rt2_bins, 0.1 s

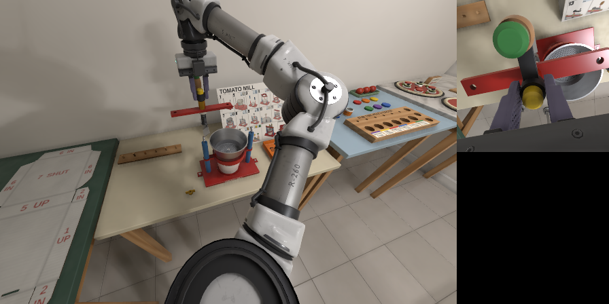R 743 123 333, 1 1 -100, 35 -94 -1, 28. Camera 251 4 567, 70 3 -71, 5 -100 0

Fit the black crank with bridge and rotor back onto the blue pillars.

0 124 112 126 128 128 128 255
